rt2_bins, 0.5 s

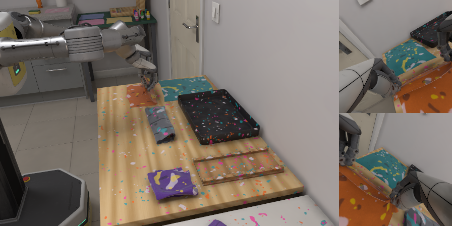R 657 -67 878, -8 2 -100, 100 2 -8, 0, tips 18 49 133, 26 59 136, 7 57 135, -11 53 131. L 663 116 879, -7 -14 -99, -100 -2 8, 0, tips 18 -48 134, 26 -58 136, 6 -58 136, -11 -51 132. Base. Camera 528 -1284 1427, 16 86 -49, 98 -20 -4

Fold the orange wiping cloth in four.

0 96 127 111 127 139 128 255 128 128 128 128 128 128 128 128 128 128 128 128 97 127 110 127 138 128 255 128 128 128 128 128 128 128 128 128 128 128 128 128 128 128
